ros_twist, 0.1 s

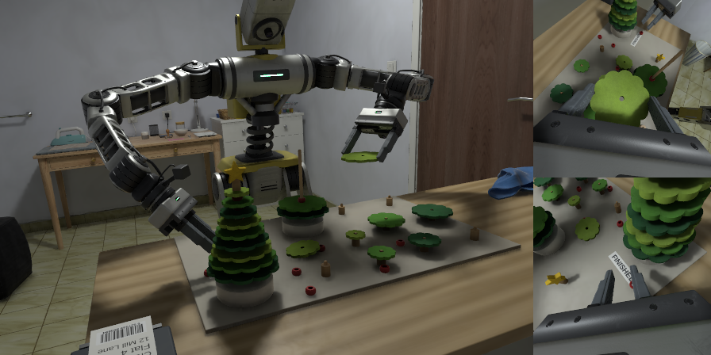R 509 -317 74, 33 63 -70, 88 -47 0, 29. L 464 79 197, 20 -68 -71, -96 -29 0, 93. Base. Camera 1219 -460 377, -91 34 -24, 37 93 -6

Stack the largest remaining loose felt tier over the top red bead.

right_twist: {linear: {x: 0.015, y: -0.021, z: -0.040}, angular: {x: 0.00, y: 0.00, z: 0.00}}
right_gripper: {position: 0.029}
left_twist: {linear: {x: -0.135, y: -0.116, z: 0.097}, angular: {x: -0.02, y: 0.02, z: -0.70}}
left_gripper: {position: 0.092}
cmd_vel: {linear: {x: 0.000, y: 0.000}, angular: {z: 0.00}}
